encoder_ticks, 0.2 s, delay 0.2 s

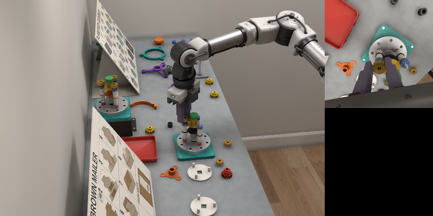R joints 76 108 -92 97 -73 86 66, 707 -232 927, 0 0 -100, -72 -69 0, 24. Torso joints 580. Base. Camera 900 930 1740, -9 -83 -55, -99 12 -3
2912,3272,997,3154,1219,3022,2804,24,580,0,0,2048

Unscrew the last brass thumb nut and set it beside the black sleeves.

2909,3230,1035,3156,1181,3063,2250,15,580,0,0,2048
